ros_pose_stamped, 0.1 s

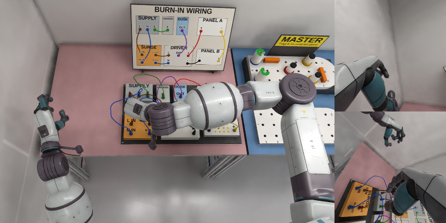R 634 111 269, 35 -30 -89, 64 77 -1, 30, tips 22 34 153, 33 82 155, 10 87 157. L 735 431 279, 82 -23 -52, -57 -35 -75, 28, tips 24 -25 133, 25 -92 135, 9 -54 93. Base. Camera 216 197 1201, 38 -18 -91, -28 -96 7
right_pose: {position: {x: 0.6337, y: 0.1114, z: 0.2687}, orientation: {x: 0.329, y: 0.915, z: -0.084, w: 0.219}}
right_gripper: {position: 0.0298}
right_thumb: {thumb_x: 0.0217, thumb_y: 0.0341, thumb_z: 0.1532}
right_index: {index_x: 0.0334, index_y: 0.0817, index_z: 0.1549}
right_middle: {middle_x: 0.0095, middle_y: 0.0869, middle_z: 0.1567}
left_pose: {position: {x: 0.7353, y: 0.4307, z: 0.2786}, orientation: {x: -0.685, y: 0.539, z: -0.453, w: 0.188}}
left_gripper: {position: 0.0279}
left_thumb: {thumb_x: 0.0244, thumb_y: -0.0246, thumb_z: 0.1330}
left_index: {index_x: 0.0246, index_y: -0.0916, index_z: 0.1349}
left_middle: {middle_x: 0.0087, middle_y: -0.0541, middle_z: 0.0926}
base: {forward: 0.0000, left: 0.0000, turn_left: 0.000}

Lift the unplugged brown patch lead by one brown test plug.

right_pose: {position: {x: 0.6151, y: 0.0446, z: 0.2892}, orientation: {x: 0.341, y: 0.911, z: -0.088, w: 0.215}}
right_gripper: {position: 0.0447}
right_thumb: {thumb_x: 0.0217, thumb_y: 0.0250, thumb_z: 0.1532}
right_index: {index_x: 0.0334, index_y: 0.0917, index_z: 0.1547}
right_middle: {middle_x: 0.0094, middle_y: 0.0935, middle_z: 0.1533}
left_pose: {position: {x: 0.7345, y: 0.4292, z: 0.2803}, orientation: {x: -0.685, y: 0.539, z: -0.453, w: 0.189}}
left_gripper: {position: 0.0277}
left_thumb: {thumb_x: 0.0244, thumb_y: -0.0244, thumb_z: 0.1330}
left_index: {index_x: 0.0247, index_y: -0.0917, index_z: 0.1349}
left_middle: {middle_x: 0.0087, middle_y: -0.0540, middle_z: 0.0925}
base: {forward: 0.0001, left: -0.0001, turn_left: 0.000}
